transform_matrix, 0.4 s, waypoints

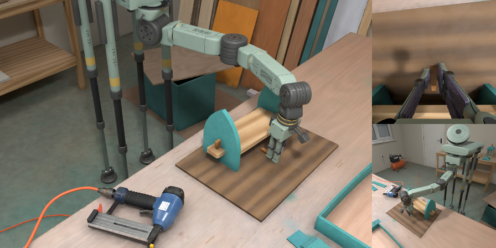R 891 15 31, -12 0 -99, 6 -100 0, 18. Base. Camera 1493 -825 884, -64 49 -59, 62 79 0
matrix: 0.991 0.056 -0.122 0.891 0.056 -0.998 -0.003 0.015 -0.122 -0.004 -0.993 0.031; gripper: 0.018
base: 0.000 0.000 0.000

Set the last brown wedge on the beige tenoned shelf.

matrix: 0.991 0.065 -0.115 0.901 0.064 -0.998 -0.009 0.019 -0.115 0.002 -0.993 0.051; gripper: 0.000
